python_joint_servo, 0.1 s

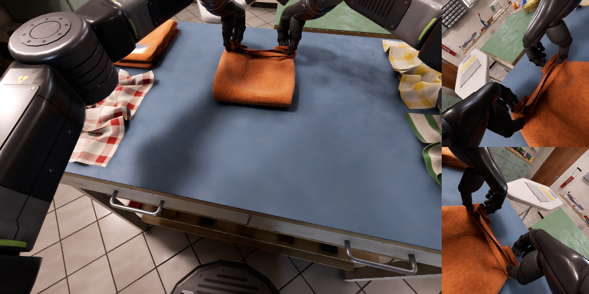R joints 110 11 -103 41 100 -53 7, 751 -79 894, 0 0 -100, 92 40 -1, 26, tips 15 27 124, 21 68 125, 4 67 125, -13 68 122, -28 70 109. L joints 105 10 -89 40 88 -58 6, 751 75 893, -1 0 -100, -91 41 1, 26, tips 15 -27 124, 21 -67 125, 4 -68 125, -13 -68 122, -27 -70 109. Torso joints 170. Base. Head 9 46. Camera 164 12 1237, 55 10 -83, 15 -99 -3
right.servo_j([1.918, 0.184, -1.800, 0.709, 1.751, -0.927, 0.119])
right.gripper.move(0.026)
right.move_thumb(0.015, 0.027, 0.124)
right.move_index(0.021, 0.068, 0.125)
right.move_middle(0.004, 0.067, 0.125)
right.move_ring(-0.013, 0.068, 0.122)
right.move_little(-0.028, 0.070, 0.109)
left.servo_j([1.837, 0.178, -1.562, 0.690, 1.538, -1.010, 0.109])
left.gripper.move(0.026)
left.move_thumb(0.015, -0.027, 0.124)
left.move_index(0.021, -0.067, 0.125)
left.move_middle(0.004, -0.068, 0.125)
left.move_ring(-0.013, -0.068, 0.122)
left.move_little(-0.027, -0.070, 0.109)
torso.move(0.170)
base.move(0.000, 0.000, 0.000)
head.move(0.151, 0.798)

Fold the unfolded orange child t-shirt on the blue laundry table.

right.servo_j([1.906, 0.181, -1.790, 0.691, 1.743, -0.891, 0.107])
right.gripper.move(0.027)
right.move_thumb(0.015, 0.026, 0.124)
right.move_ring(-0.013, 0.069, 0.122)
left.servo_j([1.828, 0.168, -1.551, 0.661, 1.535, -0.978, 0.088])
left.gripper.move(0.027)
left.move_thumb(0.015, -0.026, 0.124)
left.move_ring(-0.013, -0.069, 0.122)
head.move(0.148, 0.798)
